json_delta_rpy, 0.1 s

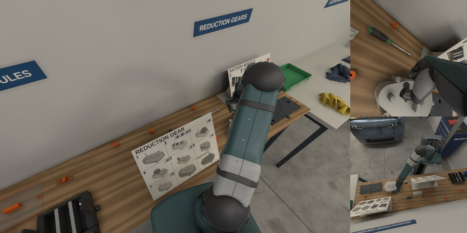R 509 -366 131, -39 -12 -91, 91 -15 -38, 10, tips 18 29 107, 18 64 108, 6 44 74. Base. Head -17 50. Camera 14 150 853, 62 -19 -76, -29 -96 0

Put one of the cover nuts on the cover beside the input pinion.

{"arm": {"position": {"x": 0.6, "y": 5.0, "z": -1.6}, "rotation": {"roll": 0.6, "pitch": 1.4, "yaw": 3.6}}}
